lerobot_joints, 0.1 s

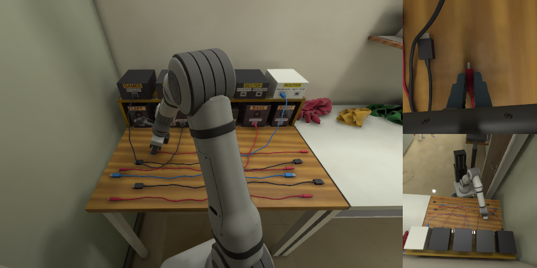R joints -6 24 111 32 39 -86, 576 130 796, 14 35 -93, 93 -37 0, 11. Torso joints 319. Base. Head -21 41. Camera 2 119 1359, 70 -27 -66, -36 -93 0
{"j1.pos": -6.2, "j2.pos": 24.3, "j3.pos": 110.6, "j4.pos": 31.7, "j5.pos": 39.0, "j6.pos": -86.2, "grip.pos": 10, "t1.pos": 319.0, "forward.pos": 0.0, "left.pos": 0.0, "turn_left.pos": 0.0, "pan.pos": -21.2, "tilt.pos": 41.0}

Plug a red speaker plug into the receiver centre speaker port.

{"j1.pos": -6.4, "j2.pos": 22.6, "j3.pos": 110.4, "j4.pos": 30.5, "j5.pos": 39.8, "j6.pos": -82.8, "grip.pos": 0, "t1.pos": 319.0, "forward.pos": 0.1, "left.pos": 0.0, "turn_left.pos": 0.0, "pan.pos": -21.2, "tilt.pos": 41.0}
